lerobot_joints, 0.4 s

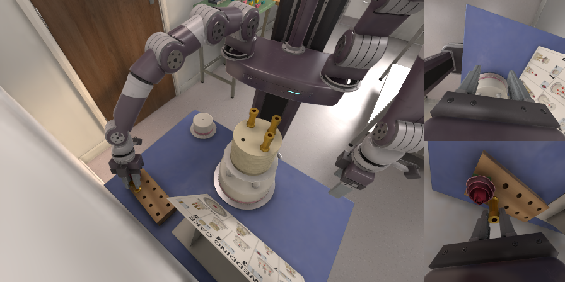R joints 19 78 9 47 25 34 -66, 632 -326 98, 30 15 -94, -47 88 -1, 24. L joints 16 13 38 103 0 26 -111, 384 279 249, 1 0 -100, 100 -10 1, 60. Torso joints 767. Base. Camera 760 67 765, -53 -28 -80, -47 88 0
{"right_j1.pos": 18.5, "right_j2.pos": 78.1, "right_j3.pos": 9.2, "right_j4.pos": 47.5, "right_j5.pos": 24.7, "right_j6.pos": 33.7, "right_j7.pos": -65.9, "right_grip.pos": 26, "left_j1.pos": 15.6, "left_j2.pos": 12.7, "left_j3.pos": 37.8, "left_j4.pos": 102.9, "left_j5.pos": 0.0, "left_j6.pos": 25.9, "left_j7.pos": -111.2, "left_grip.pos": 64, "t1.pos": 767.4, "forward.pos": 0.0, "left.pos": 0.0, "turn_left.pos": 0.0}

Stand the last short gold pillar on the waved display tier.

{"right_j1.pos": 18.5, "right_j2.pos": 72.1, "right_j3.pos": 17.7, "right_j4.pos": 43.2, "right_j5.pos": 23.6, "right_j6.pos": 35.3, "right_j7.pos": -64.5, "right_grip.pos": 20, "left_j1.pos": 15.7, "left_j2.pos": 14.5, "left_j3.pos": 36.6, "left_j4.pos": 103.7, "left_j5.pos": 0.0, "left_j6.pos": 24.4, "left_j7.pos": -111.3, "left_grip.pos": 64, "t1.pos": 774.1, "forward.pos": -0.1, "left.pos": 0.0, "turn_left.pos": 0.0}
